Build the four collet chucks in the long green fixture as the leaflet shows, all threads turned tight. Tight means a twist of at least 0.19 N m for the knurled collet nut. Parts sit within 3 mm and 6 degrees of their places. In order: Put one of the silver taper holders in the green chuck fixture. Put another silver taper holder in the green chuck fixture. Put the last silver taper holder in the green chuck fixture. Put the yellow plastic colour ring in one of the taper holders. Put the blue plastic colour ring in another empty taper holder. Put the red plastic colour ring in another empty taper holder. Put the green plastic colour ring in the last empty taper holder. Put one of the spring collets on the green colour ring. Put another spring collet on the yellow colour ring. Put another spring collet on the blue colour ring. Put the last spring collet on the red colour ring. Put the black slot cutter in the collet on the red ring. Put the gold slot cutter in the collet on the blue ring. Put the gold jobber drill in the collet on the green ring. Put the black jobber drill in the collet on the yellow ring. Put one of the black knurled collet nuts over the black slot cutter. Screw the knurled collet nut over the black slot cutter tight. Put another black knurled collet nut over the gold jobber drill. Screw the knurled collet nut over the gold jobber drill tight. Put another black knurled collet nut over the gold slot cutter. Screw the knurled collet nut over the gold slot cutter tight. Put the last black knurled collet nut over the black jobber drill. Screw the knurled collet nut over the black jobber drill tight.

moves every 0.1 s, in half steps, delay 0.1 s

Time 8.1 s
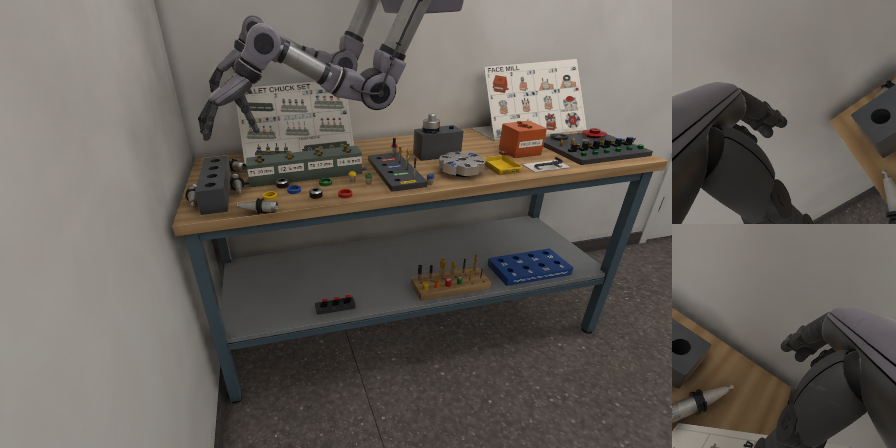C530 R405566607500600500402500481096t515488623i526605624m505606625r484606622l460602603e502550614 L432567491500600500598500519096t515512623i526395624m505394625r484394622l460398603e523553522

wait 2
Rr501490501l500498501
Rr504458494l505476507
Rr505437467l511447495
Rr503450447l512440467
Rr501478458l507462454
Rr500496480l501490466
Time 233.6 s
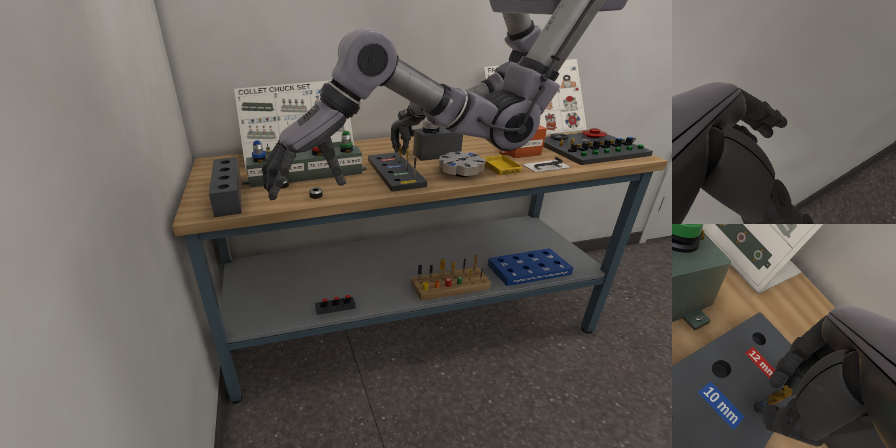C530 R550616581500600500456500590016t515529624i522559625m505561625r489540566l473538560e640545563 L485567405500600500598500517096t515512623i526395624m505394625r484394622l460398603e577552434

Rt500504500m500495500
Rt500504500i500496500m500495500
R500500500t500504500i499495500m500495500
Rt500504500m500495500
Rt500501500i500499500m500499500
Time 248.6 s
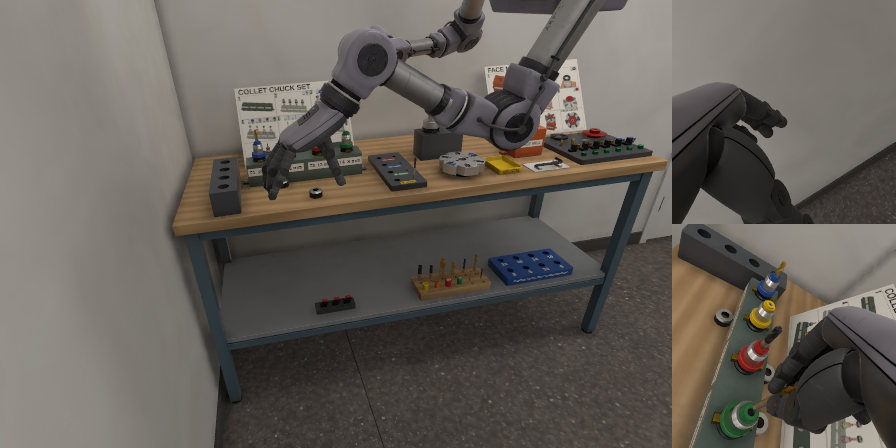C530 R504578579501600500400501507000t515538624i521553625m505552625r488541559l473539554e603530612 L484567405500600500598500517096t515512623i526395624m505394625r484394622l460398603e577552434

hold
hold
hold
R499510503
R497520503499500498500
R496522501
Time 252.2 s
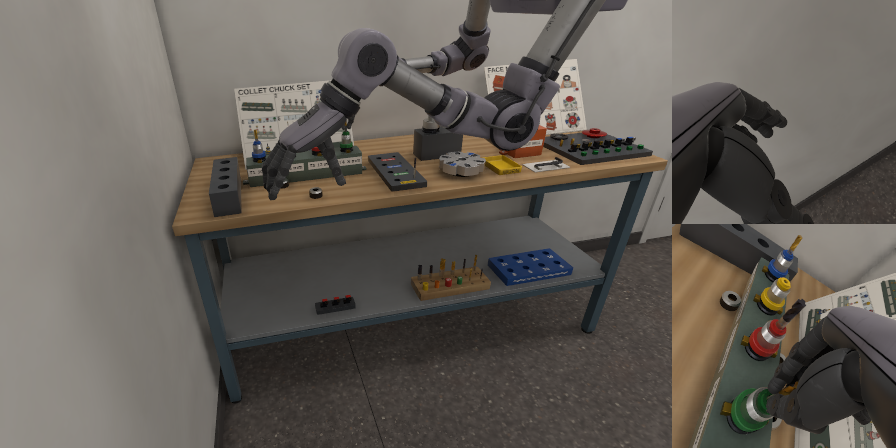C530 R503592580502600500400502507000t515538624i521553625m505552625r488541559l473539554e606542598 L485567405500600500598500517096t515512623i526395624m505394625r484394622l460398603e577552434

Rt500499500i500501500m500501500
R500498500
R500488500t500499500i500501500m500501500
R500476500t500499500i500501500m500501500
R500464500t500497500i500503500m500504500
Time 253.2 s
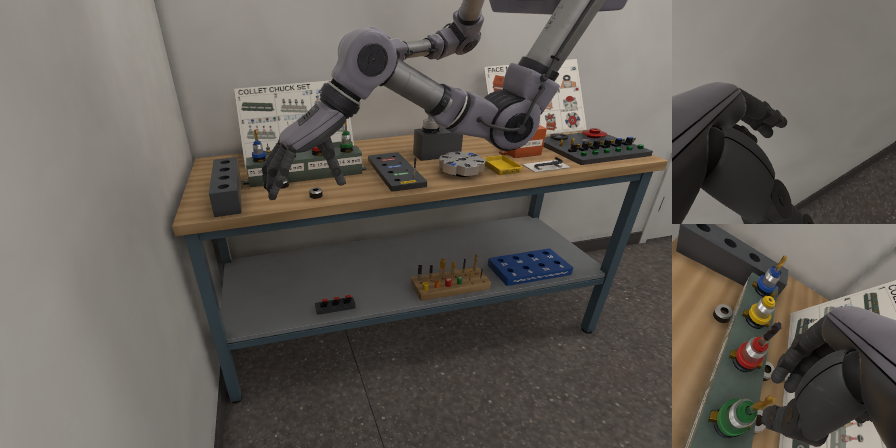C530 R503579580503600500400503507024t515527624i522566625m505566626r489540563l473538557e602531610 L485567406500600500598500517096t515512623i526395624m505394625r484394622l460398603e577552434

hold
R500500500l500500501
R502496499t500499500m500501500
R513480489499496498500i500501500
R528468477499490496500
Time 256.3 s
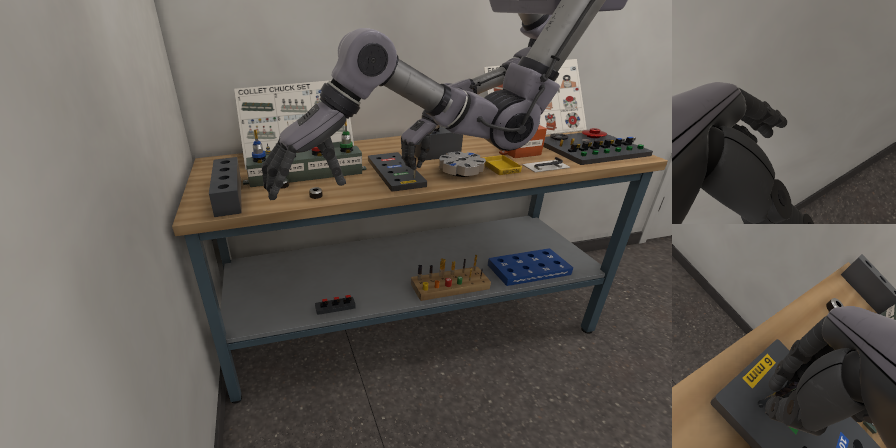C530 R558618547500600500410500456002t515538625i521555626m505553626r489540566l473538559e652537561 L485567405500600500598500517096t515512623i526395624m505394625r484394622l460398603e577552434

Rm500498499
Rt501503499i500498499m500498499r500500499l500500499
Rm500498498r500500498l500500498
hold
Rt500503499i500498499r500500498
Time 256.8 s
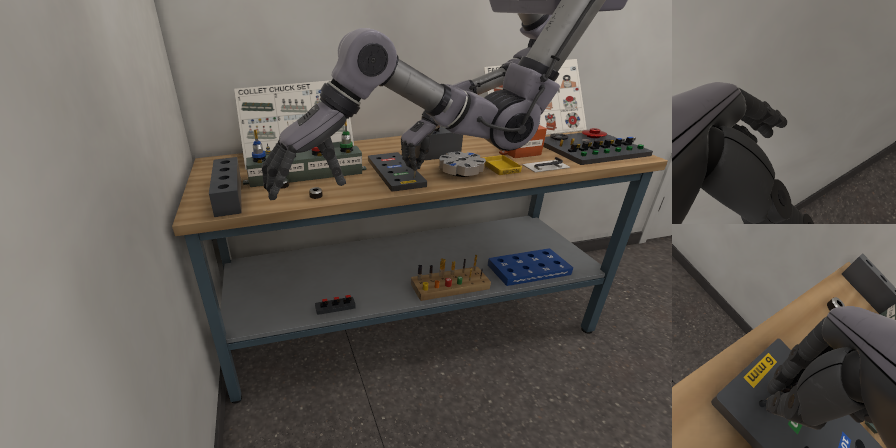C530 R558618547500600500410500456000t515539625i521553626m505551626r489540565l473538558e652536561 L485567405500600500598500517096t515512623i526395624m505394625r484394622l460398603e577552434

hold
R498496501
R494478500
R480458499499498498500m500500501r500500499l500501499
R447456495497496499500
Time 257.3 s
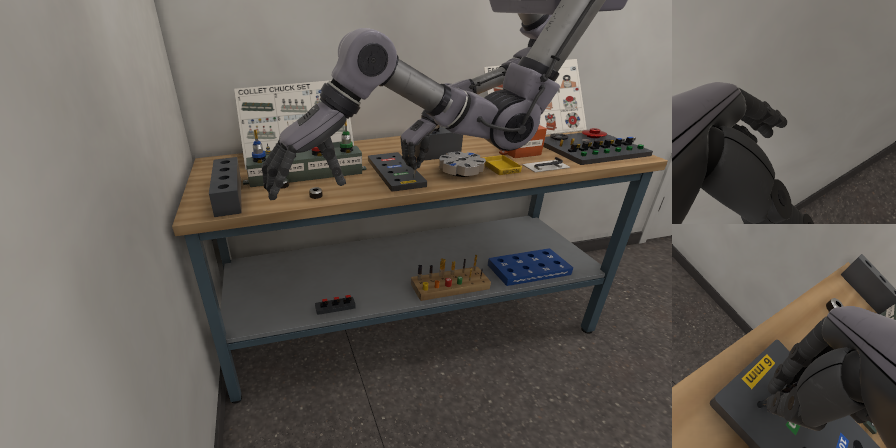C530 R557616547500600500410500456000t515539625i521553626m505550625r489540563l473538557e652536562 L485567405500600500598500517096t515512623i526395624m505394625r484394622l460398603e577552434

R411464496496494499500
R386466496497492499500
R377466501499492498500
R375466507500494500500
R372464512502494499500
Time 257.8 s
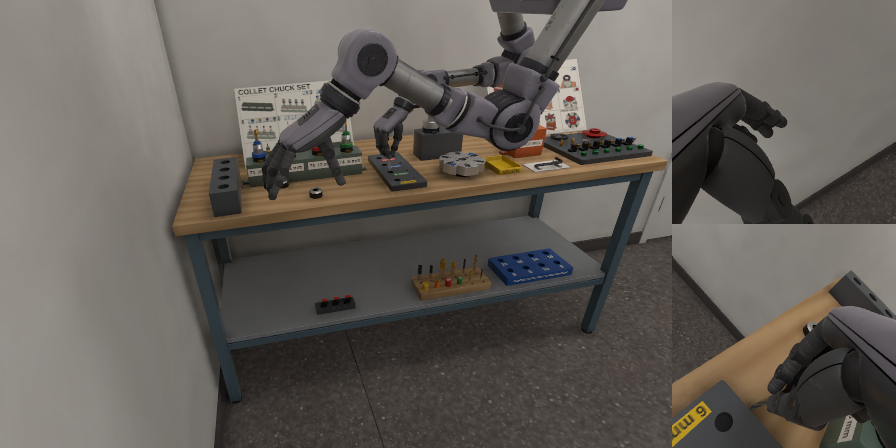C530 R533606547501600498413500451000t515539625i521553626m505551626r489540562l473538556e633548570 L485567405500600500598500517096t515512623i526395624m505394625r484394622l460398603e577552434

R376464517504496499500
R377462523504498501500
R379460529504500501500
R382458534504502501500
R386456537503504501500
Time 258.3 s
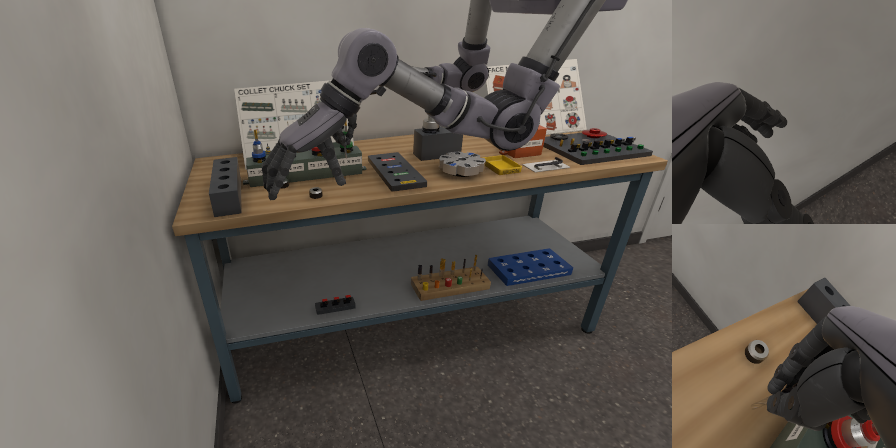C530 R499596552502600501415502448000t515539625i521553626m505551626r489540562l473538556e597555576 L485567405500600500598500517096t515512623i526395624m505394625r484394622l460398603e577552434

R389452540503504501500
R390450543501506502500
R397452543499508503500
R410460541499506503500
R427470534499506503500
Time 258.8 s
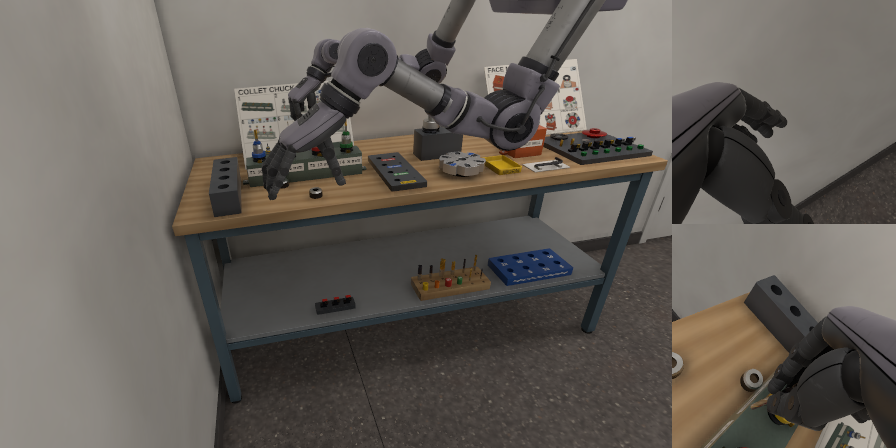C530 R469583564502600502412502452000t515539625i521553626m505551626r489540562l473538556e567549579 L485567405500600500598500517096t515512623i526395624m505394625r484394622l460398603e577552434

R447482525499506503500
R461492520499504503500
R479498512
hold
hold
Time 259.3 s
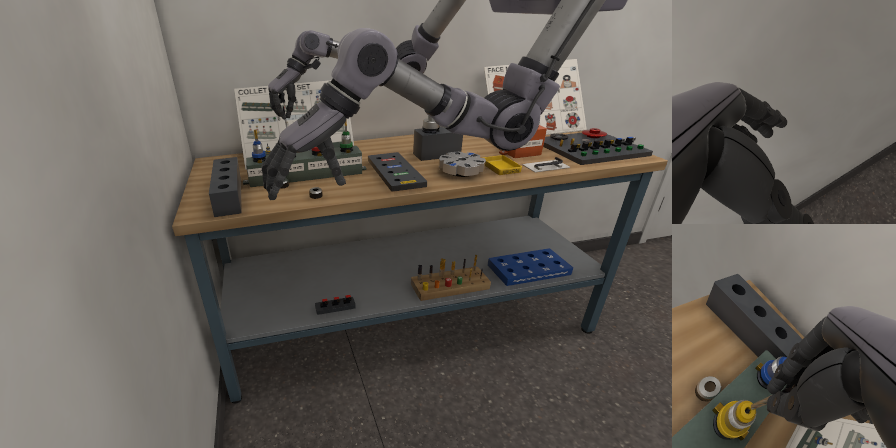C530 R455578571501600500410500456000t515539625i521553626m505551626r489540562l473538556e555544579 L484567406500600500598500517096t515512623i526395624m505394625r484394622l460398603e577552434

hold
hold
hold
R499510498503500503500
R499518496506500506500
R501522496508500506500
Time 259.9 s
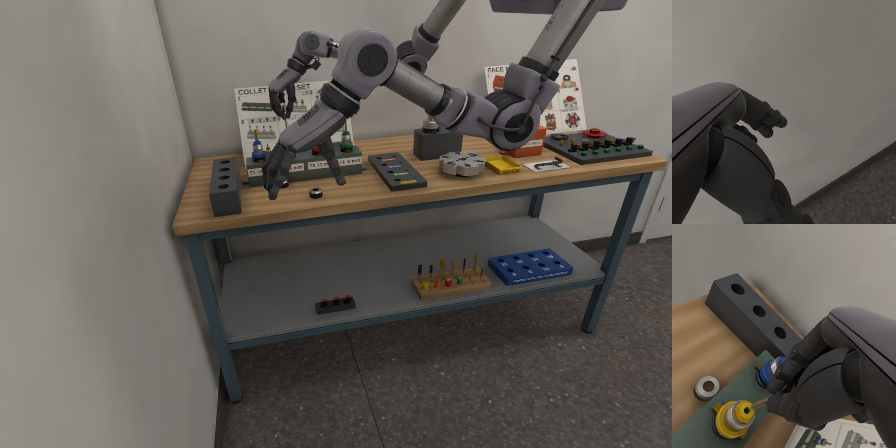C530 R455579571499600501410500456000t515539625i521553626m505551626r489540562l473538556e555544578 L484567406500600500598500517096t515512623i526395624m505394625r484394622l460398603e577552434

R501518497508500506500
R501510497
Rm500499499
hold
hold
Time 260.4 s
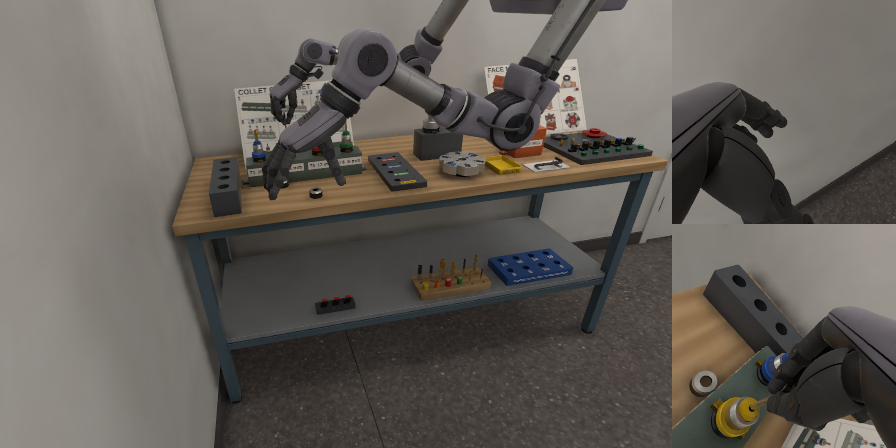C530 R455583570496600506410499456000t515539625i521553626m505551626r489540562l473538556e557547576 L485567405500600500598500517096t515512623i526395624m505394625r484394622l460398603e577552434

R501500502
R499500503
R499500503
hold
R500502500
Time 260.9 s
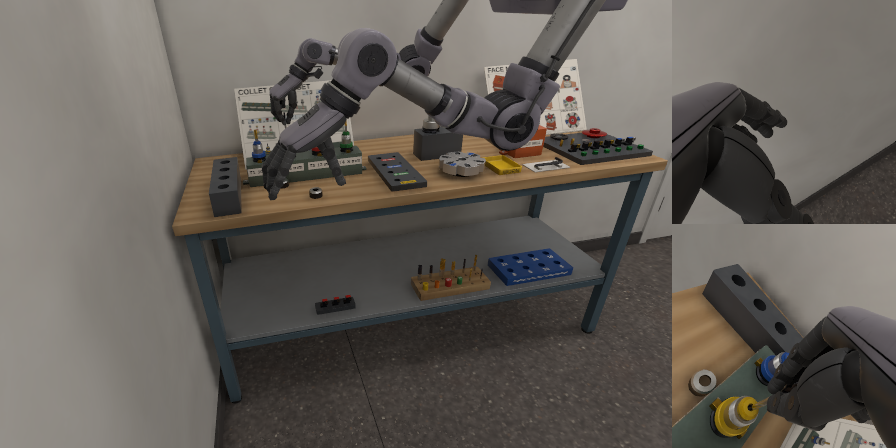C530 R455583570496600506410499456000t515539625i521553626m505551625r489540562l473538556e557546576 L485567405500600500598500517096t515512623i526395624m505394625r484394622l460398603e577552434

R500508500
R500510500
R500510500
R502512499
R502512499
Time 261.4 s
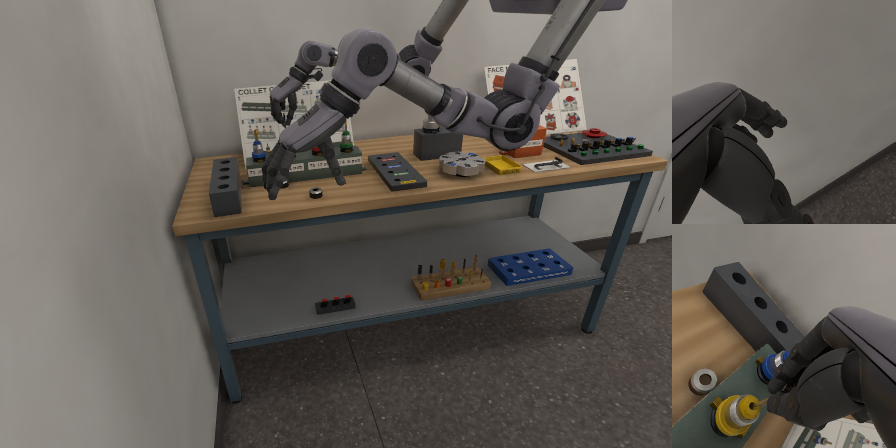C530 R454585570496600506410499456000t515539625i521553625m505550625r489540562l473538556e557547575 L484567405500600500598500517096t515512623i526395624m505394625r484394622l460398603e577552434

R500512500
R500500500
hold
hold
hold
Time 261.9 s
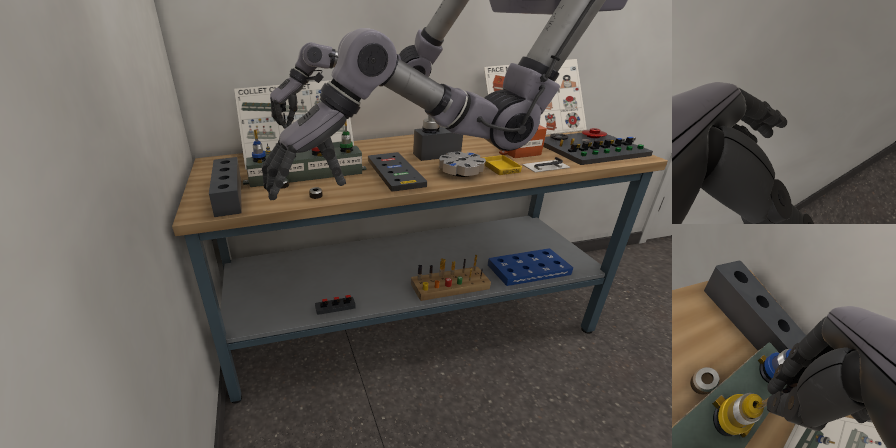C530 R455586570496600506410499456000t515539624i521553625m505550625r489540562l473538556e557547575 L485567405500600500598500517096t515512623i526395624m505394625r484394622l460398603e577552434

hold
hold
R500496500
R500492500
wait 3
R496500501495500493500
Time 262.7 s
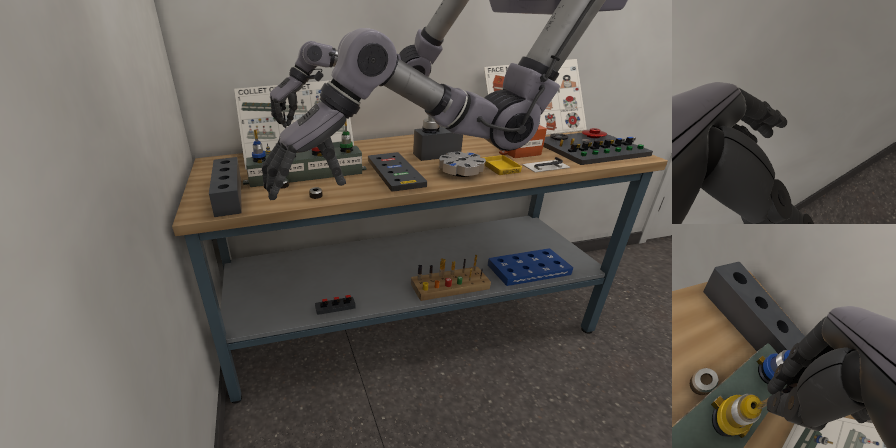C530 R455585570496600506410499456000t515539624i521553625m505550625r489540562l473538556e557547575 L485567405500600500598500517096t515512623i526395624m505394625r484394622l460398603e577552434

R492500501488500483500
R490498501487500481500
hold
R500504500
R502508499
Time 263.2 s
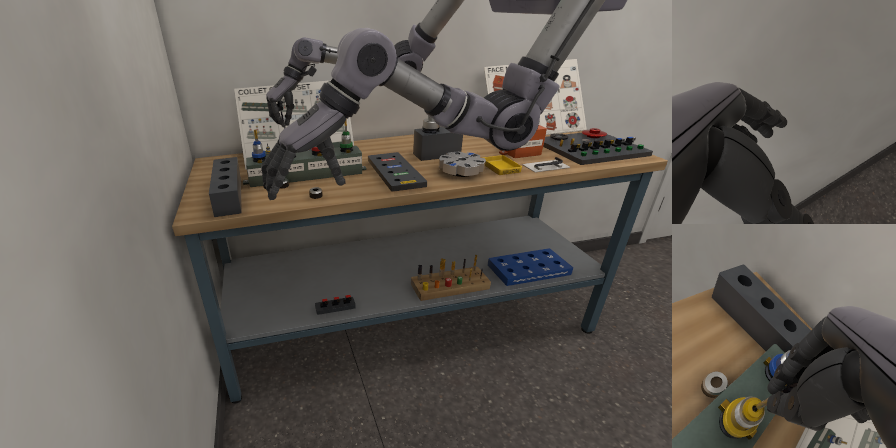C530 R454585570506600499411505455000t515539624i521553625m505550625r489540562l473538556e551543575 L484567405500600500598500517096t515512623i526395624m505394625r484394622l460398603e577552434

R500510500
R500510500
R500510500
R500512500
R500512500
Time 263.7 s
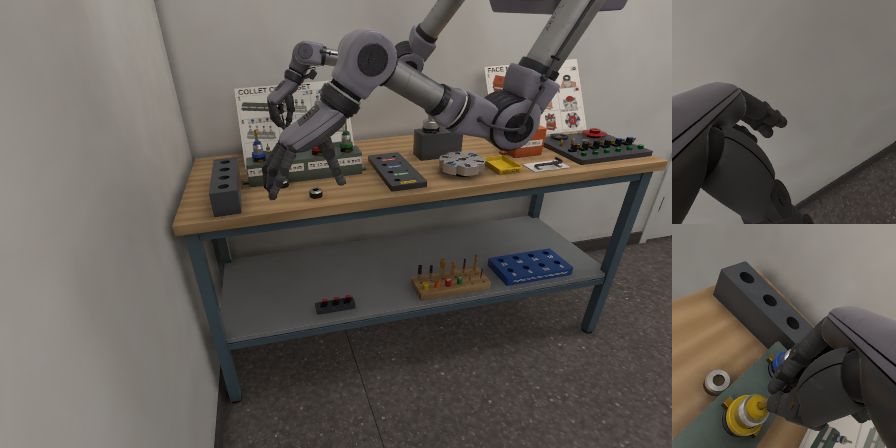C530 R454587570506600499411505456000t515539624i521553625m505550625r489540562l473538556e551544575 L485567405500600500598500517096t515512623i526395624m505394625r484394622l460398603e577552434

R500510500
R500510500
R500500500
hold
hold
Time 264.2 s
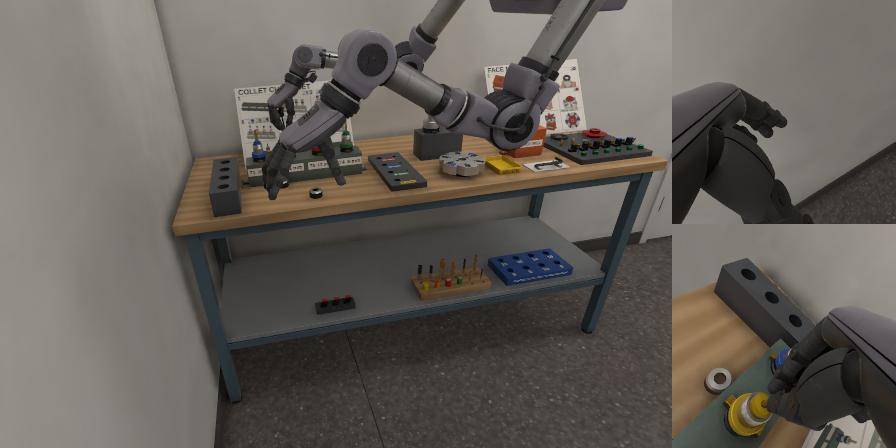C530 R454589570506600499411505455000t515539625i521553625m505550625r489540562l473538556e551544574 L485567405500600500598500517096t515512623i526395624m505394625r484394622l460398603e577552434

hold
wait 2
R500496500
R500492500
hold
hold
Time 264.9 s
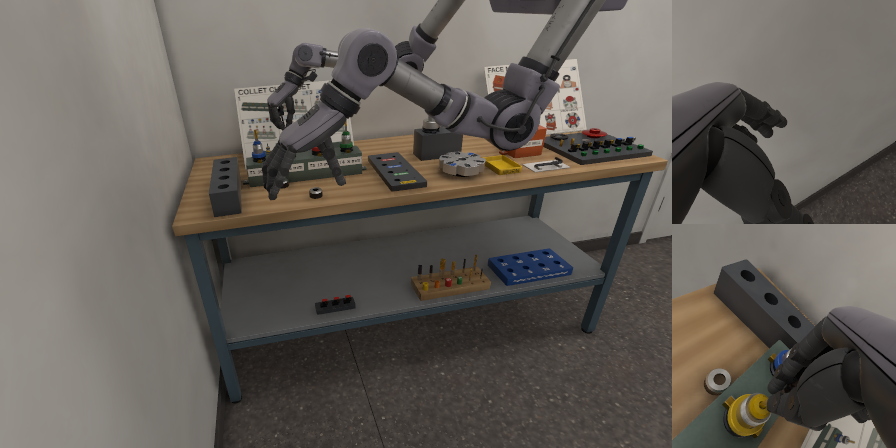C530 R454588570506600499411505456000t515539624i521553625m505550625r489540562l473538556e551544575 L485567405500600500598500517096t515512623i526395624m505394625r484394622l460398603e577552434

hold
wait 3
R498500501499500498500
R498504501
R498506501
R500508500
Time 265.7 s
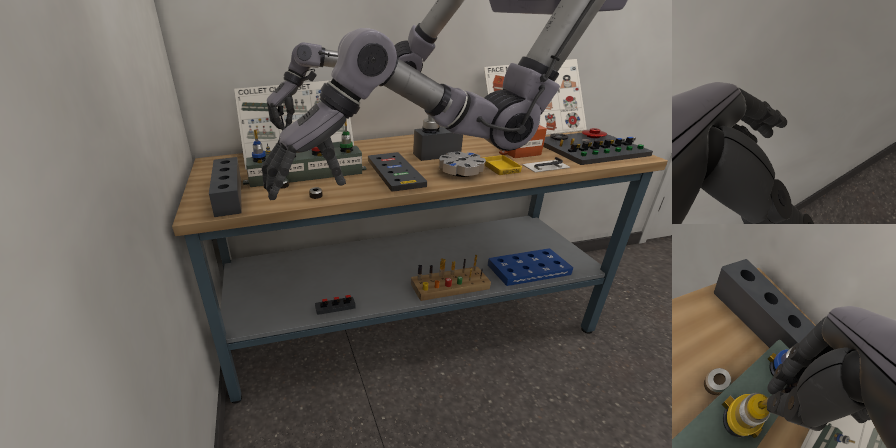C530 R453588570507600499411505455000t515539624i521553625m505550625r489540562l473538556e551543575 L484567405500600500598500517096t515512623i526395624m505394625r484394622l460398603e577552434

R502510499
R500500500
hold
R500498500
hold
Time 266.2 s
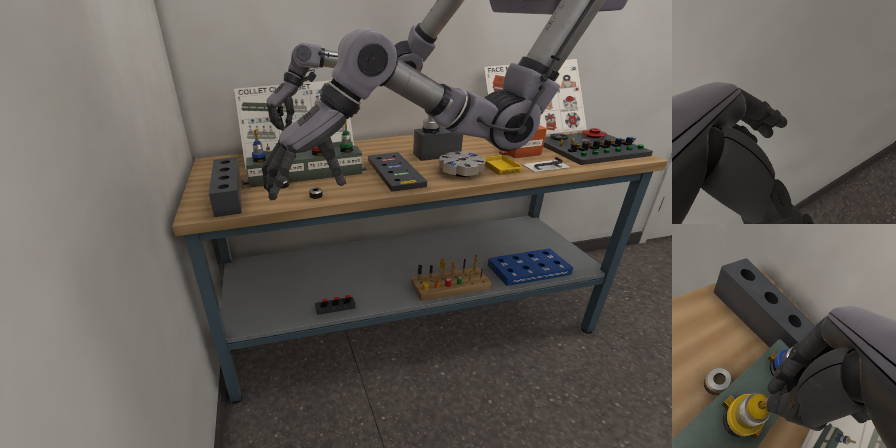C530 R453589570507600499411505455000t515539624i521553625m505550625r489540562l473538556e551543574 L485567405500600500598500517096t515512623i526395624m505394625r484394622l460398603e577552434

hold
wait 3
R500502500
hold
R500502500
R500504500
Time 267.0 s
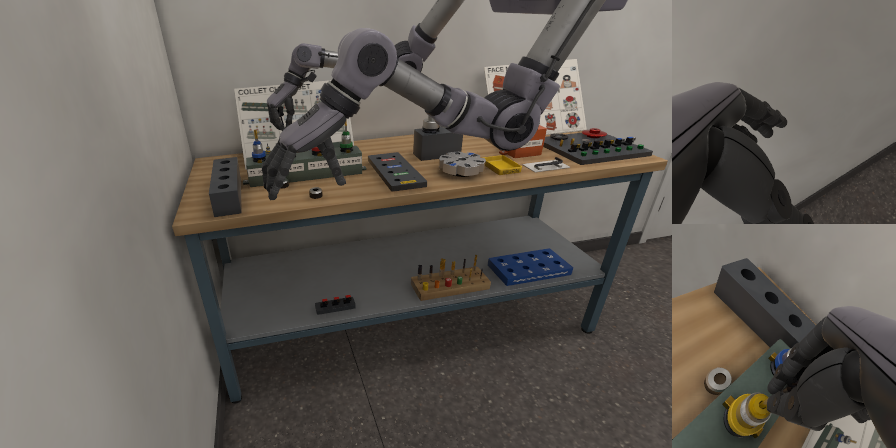C530 R453589570507600499411505455000t515539624i521553625m505550625r489540562l473538556e551544574 L485567405500600500598500517096t515512623i526395624m505394625r484394622l460398603e577552434

hold
hold
hold
R503500501
hold
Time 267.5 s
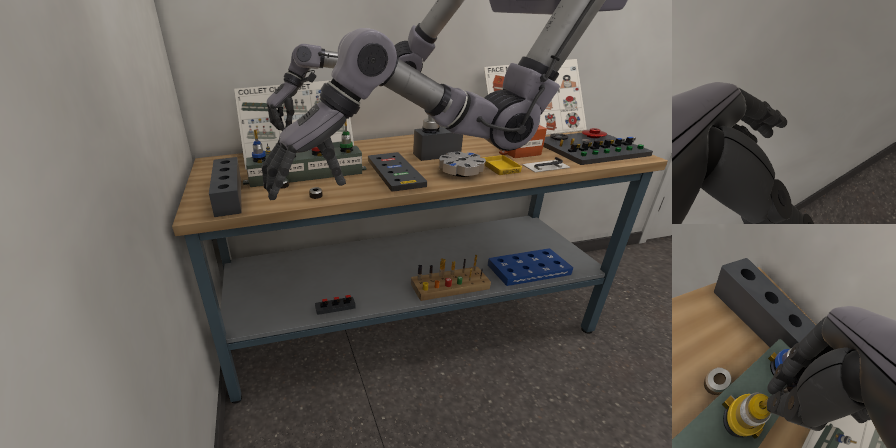C530 R453589570507600499411505455000t515539624i521553625m505550625r489540562l473538556e551544574 L485567405500600500598500517096t515512623i526395624m505394625r484394622l460398603e577552434

R500500500
R499498498
R499496496
R497498499
R498500501
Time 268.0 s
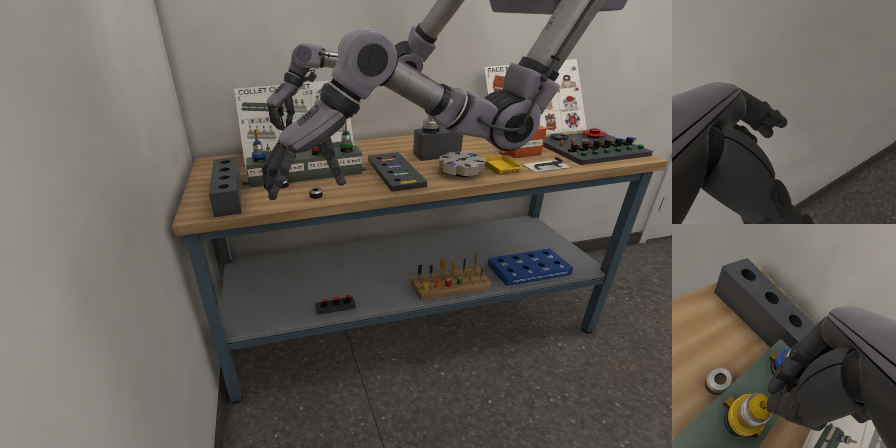C530 R453589570507600499411506456000t515539624i521553625m505550625r489540562l473538556e551543574 L485567405500600500598500517096t515512623i526395624m505394625r484394622l460398603e577552434

R500502500
R500504500
R500504500
hold
R502504499
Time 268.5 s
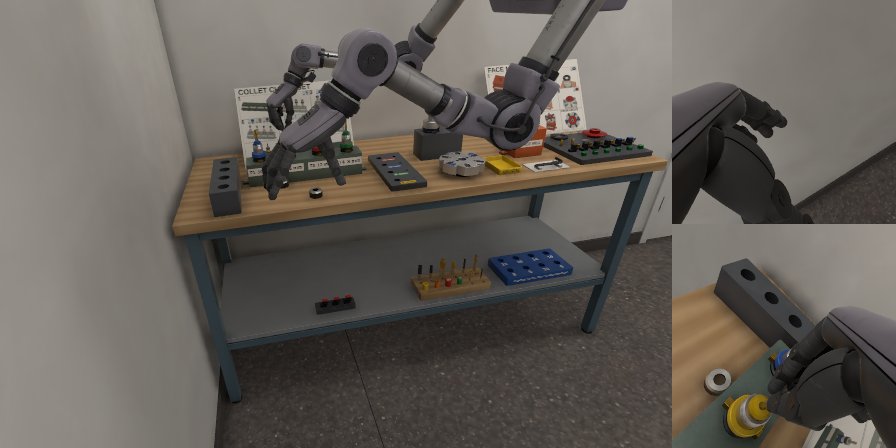C530 R453589570507600499411505455000t515539624i521553625m505550625r489540562l473538556e550543574 L485567405500600500598500517096t515512623i526395624m505394625r484394622l460398603e577552434

R502502499
R500498500
hold
R497498503
R497498503
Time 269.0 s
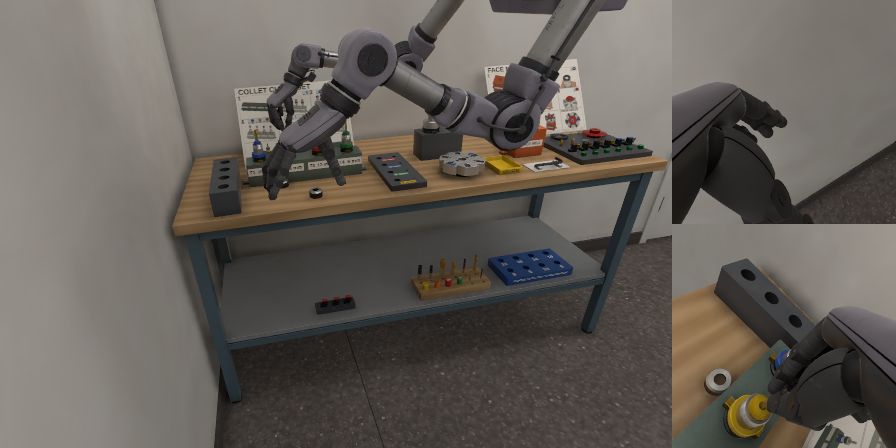C530 R453589570507600499411506455000t515539624i521553625m505550625r489540562l473538556e550543574 L485567405500600500598500517096t515512623i526395624m505394625r484394622l460398603e577552434

R499498503
R501500502
R500502500
R500504500
hold
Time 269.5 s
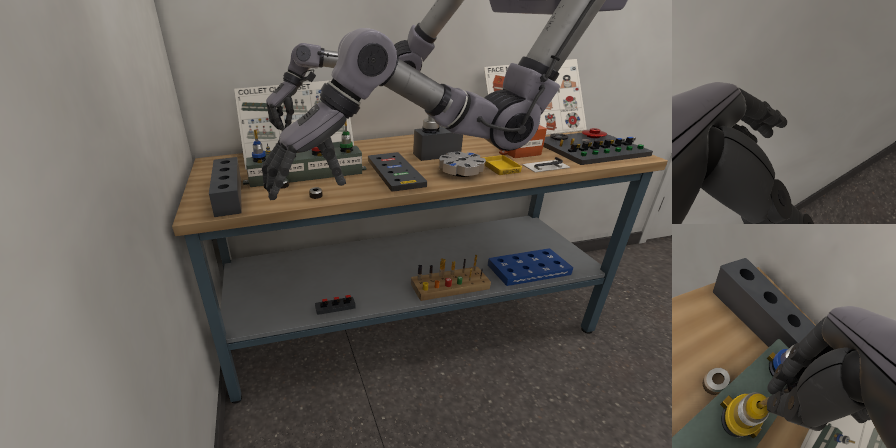C530 R453589571507600499411505455000t515539624i521553625m505550625r489540562l473538556e550543574 L485567405500600500598500517096t515512623i526395624m505394625r484394622l460398603e577552434

R502504499
hold
R504500499
R504498501
hold
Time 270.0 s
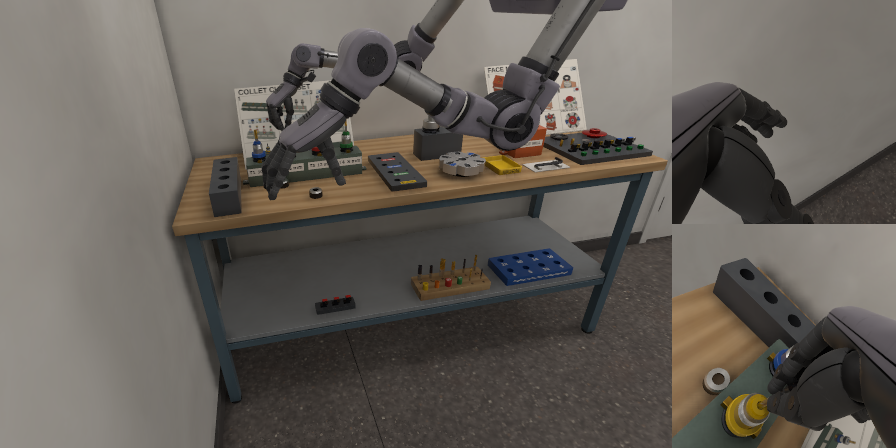C530 R453589570507600499411505455000t515539624i521553625m505550625r489540562l473538556e550543574 L484567405500600500598500517096t515512623i526395624m505394625r484394622l460398603e577552434

R503498501
R502496499
R502498499
R500500500
R500502500
